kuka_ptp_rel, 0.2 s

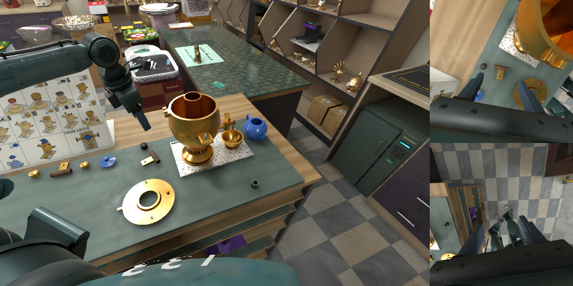R joints 135 70 -113 124 113 -98 88, 335 -288 311, -1 0 -100, -57 -82 0, 72. L joints 94 78 -94 100 92 -80 -8, 450 421 187, 16 -7 -98, -49 -87 -1, 71. Torso joints 482. Base. Head 23 44. Camera 105 33 544, 66 28 -70, 39 -92 0

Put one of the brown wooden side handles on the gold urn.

R: PTP_REL {A1 0.02, A2 -0.02, A3 0.01, A4 0.03, A5 0.02, A6 0.00, A7 0.05}
L: PTP_REL {A1 -4.71, A2 -0.16, A3 -1.67, A4 -0.47, A5 -1.88, A6 6.02, A7 -0.57}
